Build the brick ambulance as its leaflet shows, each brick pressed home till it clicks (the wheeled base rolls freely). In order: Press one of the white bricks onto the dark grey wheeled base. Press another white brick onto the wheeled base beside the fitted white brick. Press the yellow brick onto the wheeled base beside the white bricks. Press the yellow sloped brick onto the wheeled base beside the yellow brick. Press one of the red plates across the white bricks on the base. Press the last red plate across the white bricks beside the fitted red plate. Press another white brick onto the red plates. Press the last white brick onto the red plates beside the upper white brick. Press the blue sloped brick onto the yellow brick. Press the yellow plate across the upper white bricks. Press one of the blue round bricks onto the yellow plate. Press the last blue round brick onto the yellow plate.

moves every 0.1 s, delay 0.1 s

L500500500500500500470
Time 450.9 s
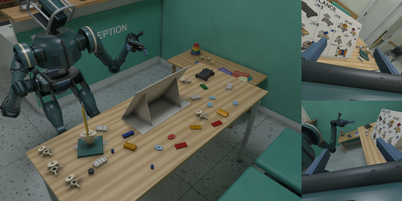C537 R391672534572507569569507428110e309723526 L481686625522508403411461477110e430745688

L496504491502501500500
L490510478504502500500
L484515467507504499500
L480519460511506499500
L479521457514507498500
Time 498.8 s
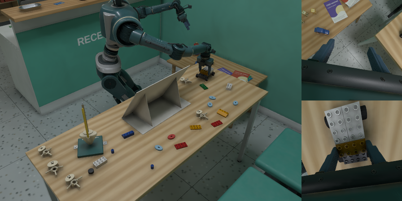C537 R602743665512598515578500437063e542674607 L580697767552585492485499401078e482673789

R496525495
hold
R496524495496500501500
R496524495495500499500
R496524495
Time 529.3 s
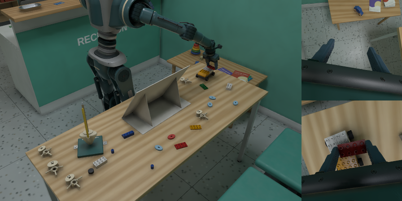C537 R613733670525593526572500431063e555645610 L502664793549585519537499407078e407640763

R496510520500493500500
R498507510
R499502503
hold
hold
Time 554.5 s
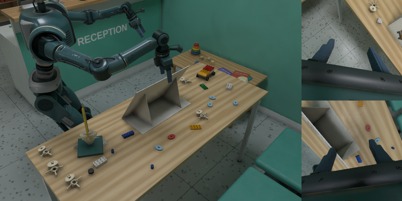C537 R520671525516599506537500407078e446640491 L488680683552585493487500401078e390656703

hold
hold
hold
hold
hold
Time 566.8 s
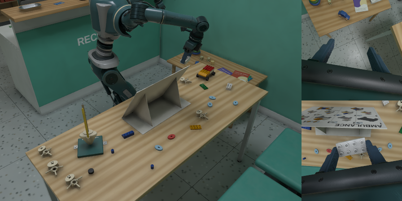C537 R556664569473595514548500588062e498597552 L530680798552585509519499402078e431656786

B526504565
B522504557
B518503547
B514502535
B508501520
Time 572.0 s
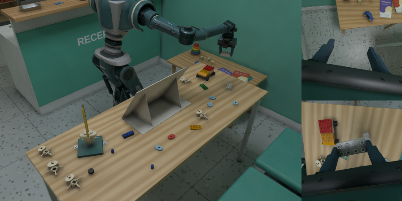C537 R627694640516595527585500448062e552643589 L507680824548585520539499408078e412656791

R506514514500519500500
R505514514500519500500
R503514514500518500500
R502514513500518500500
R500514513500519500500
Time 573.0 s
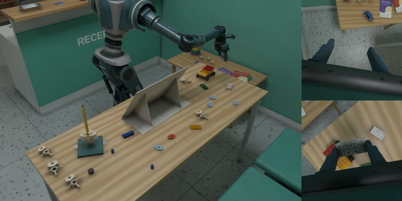C537 R627710654530595510529501404062e554658599 L507680824548585520539499408078e412656791

R492513512500518500500
R491513512500518500500
R490513511500519500500
R491512511500519500500e499517514
R491512511500518500500
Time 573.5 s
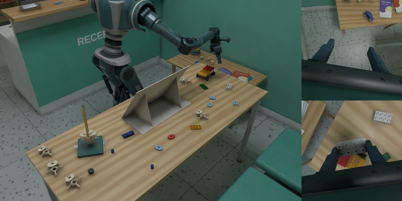C537 R622717661531595499494501400062e554666606 L507681824548585520539499408078e412656791

R491513511500518500500
R491513511500519500500
R490514511500519500500
R490514511500518500500
R491513511499517500500
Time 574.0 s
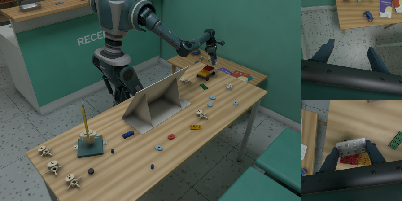C537 R616725667529595488459501409062e554673615 L507680824548585520539499408078e413656791

R492512510499516500500
R492512509500515500500e500506513
R494513506500511500500e501501508
R496513505500506500500e500501506
R498508503
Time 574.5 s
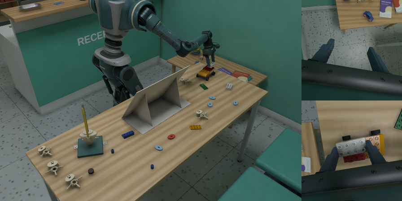C537 R613732671525595481439500421062e554676622 L507680824548585520539499408078e413656791

R499503500501501500500
hold
R500500500500500500500
hold
R501504501500500501500
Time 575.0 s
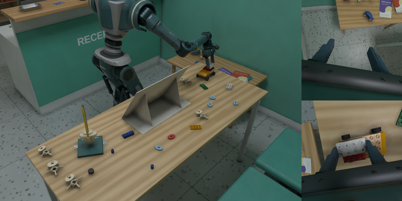C537 R613732672525595481438501422062e553677622 L507680824548585520539499408078e413656791

R502508501
R502509502
R501507501
R500503500
hold
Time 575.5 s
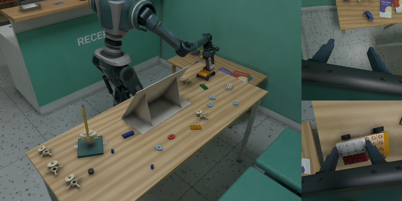C537 R613736672524595481438500422062e553677624 L507680824548585520539499408078e413656791

hold
R500510500500500501500
R500517500
R499522498500499502500
R499524497
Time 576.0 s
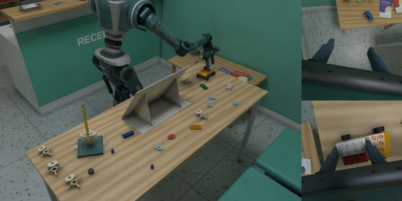C537 R614736673525595482438501422063e553678625 L507680824549585520539499408078e412656791

R498525496501500502500
hold
R497524495499500504500
R497524495498500504500
hold
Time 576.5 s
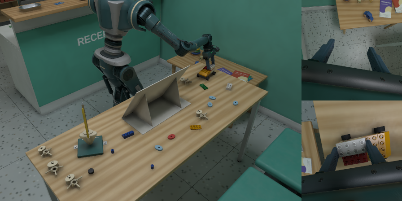C537 R614737673524595482438501422063e553678626 L507680824549585520539499408078e412656791

hold
R497513495
R496503496499500501500
R497501497
hold
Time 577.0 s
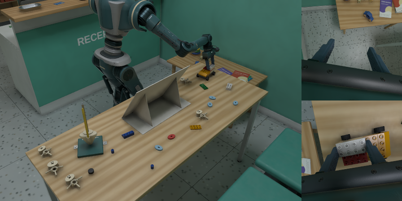C537 R614737672524595482438501422062e553678624 L508680824548585520539499408078e413656791

hold
R500501500
R500501500500500501516
hold
hold
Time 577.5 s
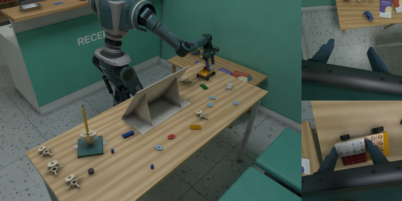C537 R613737672523595482438500422077e553678624 L507680824548585520539499408078e413656791

hold
hold
hold
hold
hold
R501484500499499499500
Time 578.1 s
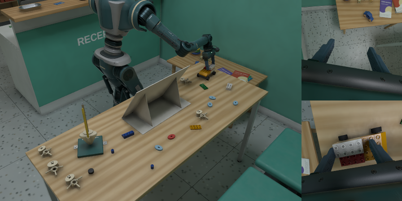C537 R613737672523596482438500422078e553678624 L507680824548585520539499408078e413656791

R502469497499497499500
R508466485500496499500
R514473470499495499500
R519485460499494499500
R522498455499494499500
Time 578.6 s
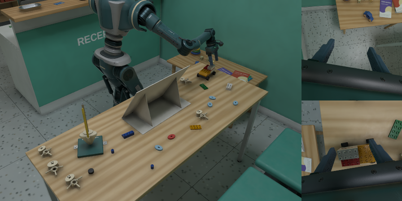C537 R619723660527595482445500417078e555670613 L507680824548585520539499408078e413656791

R522506454499494499500
R522509454499494498500
R522513456499494498500
R521518458499494498500
R518524467500495498500
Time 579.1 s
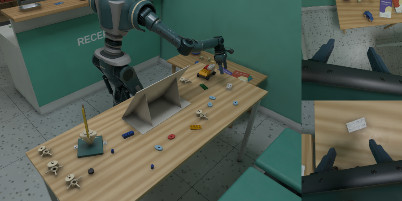C537 R632729636532593484455500411078e553664602 L507680824548585520539499408078e412656791

R514528477500495499500
R508529489499496499500
R504525497
R501514500
hold
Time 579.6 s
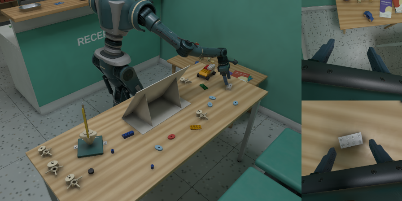C537 R636742629534593485460500409078e553668606 L507680824548585520539499408078e412656791

R500500500
hold
R501502500
R505511499500499500500
R508520498
R507521499
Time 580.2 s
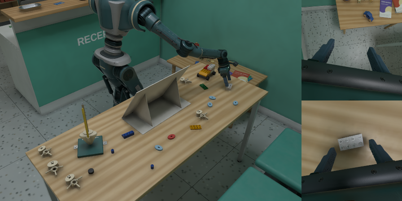C537 R638746629534593485460500408078e554671610 L507680824548585520539499408078e413656791

R506516499
R503508499500499500500
R501502500
hold
hold
R500500500500500500460
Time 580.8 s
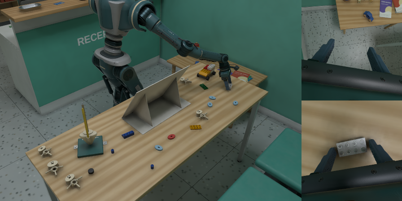C537 R640751629534593486461500408078e554672615 L507680824548585520539499408078e413656791

R500500500500500500460
R500500500500500500460
R500500500500500500460
R500500500500500500490
R500500500500500500490
R500500500500500500490
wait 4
R500485500500501500500
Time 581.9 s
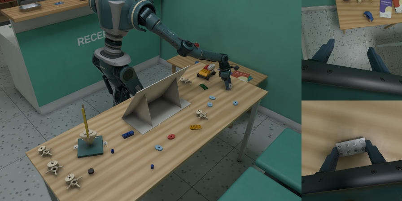C537 R640751629534593486461500408063e554672615 L507680824548585520539499408078e413656791

R500468500500502500500
R497457503500504500500e499487479
R494455510500505500500
R487462522500505500500
R480471533500505500500
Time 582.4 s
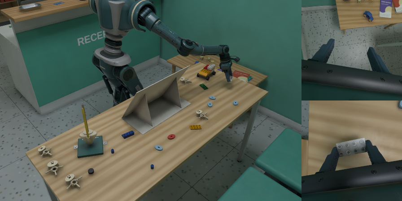C537 R638731632534593483455500410063e554666605 L507680824548585520539499408078e413656791

R476482540500505501500
R474490543500506501500
R473496544500506500500
R473499544500505500500
R473501544500505501500
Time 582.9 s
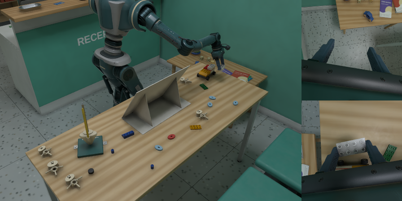C537 R623724654532593480446500416063e555670612 L507680824548585520539499408078e413656791

R474501544500505501500
R475502540500505500500e503508524
R479503534500504500500e505501519
R484507526e505498515
R489510517501502500500
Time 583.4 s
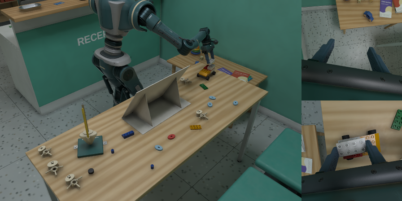C537 R610725676529593477440500420063e557673624 L507680824548585520539499408078e413656791

R495507508501501500500
hold
R500500500
hold
R500502500
R500511499500501501500
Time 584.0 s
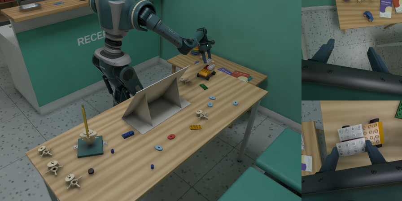C537 R608728679529593478439500421063e556674625 L507680824548585520539499408078e413656791

R500519499
R500517498
R501510499
R501506500
R500505500
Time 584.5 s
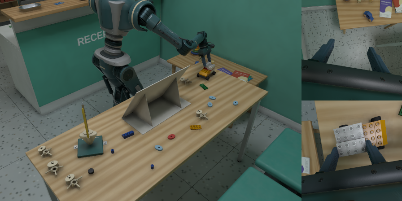C537 R608735678528593477438499422063e555676626 L507680824548585520539499408078e413656791

R500504499
hold
hold
hold
hold
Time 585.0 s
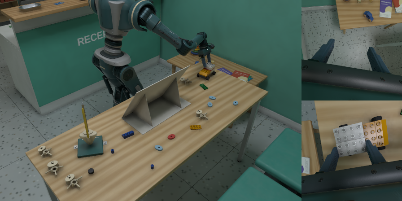C537 R608735678528593477438500421063e555676626 L507680824548585520539499408078e413656791

R500509500500500501500
R500516500
R499520498501500502500
R499521498
R498522497
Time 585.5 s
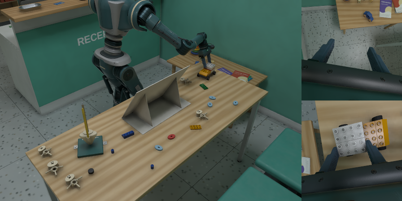C537 R609736679529593478438501422063e555676628 L507680824549585520539499408078e412656791

hold
hold
R497521496499500504500
hold
R497521496499500504500
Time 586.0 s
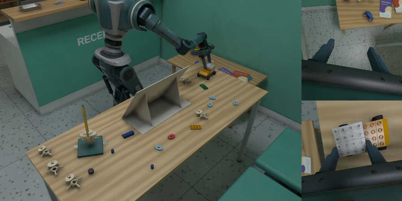C537 R609736680529593478438501422063e555676628 L507680824549585520539499408078e412656791

hold
hold
R497511495499500503500
R496503496499500502500
R498501497
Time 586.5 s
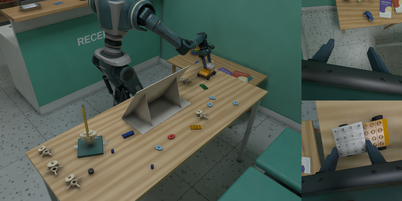C537 R609736679529593478438501422062e555676626 L507681824549585520539499408078e413656791

R499501499499500501500
hold
hold
hold
hold
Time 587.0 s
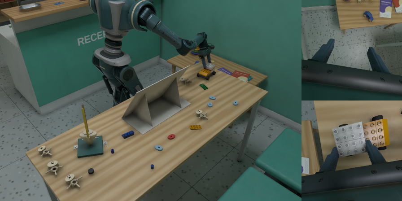C537 R608736679528593477438500422062e555676627 L507680824548585520539499408078e413656791

hold
hold
R500501500500500500516
hold
hold
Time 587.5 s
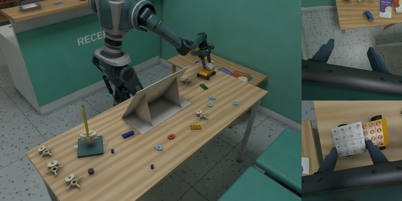C537 R608737679528593477438500422077e555676627 L507680824548585520539499408078e413656791

hold
R500500500
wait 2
R500489500
R500479500
R500475500
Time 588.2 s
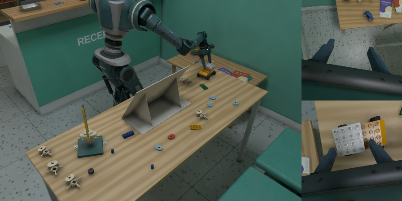C537 R608732678528593477438500422078e556675626 L507680824548585520539499408078e413656791

R500476500
R501478500
R500483500
R500491500e504493498
R500497500
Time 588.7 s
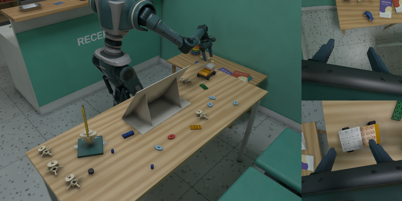C537 R608722678528593477438500422078e558671624 L507680824548585520539499408078e413656791

hold
hold
B500500499
B499502492
B499504480
B499507466
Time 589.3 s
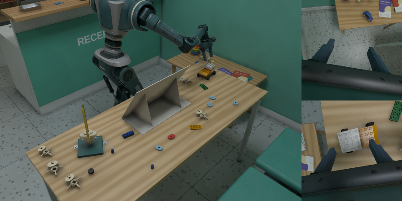C537 R608721674527593476436500423078e556670621 L511680822549585519537499407078e415656792

B498510454
B497513444
B497514435
B498515431
B498516429
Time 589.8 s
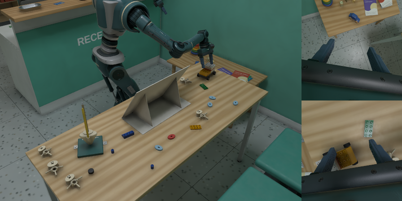C537 R599721642522593471420500440078e537670602 L538680808552585507515499401078e438656800

B498515430
B497514434
B497513440
B498511450
B499508461
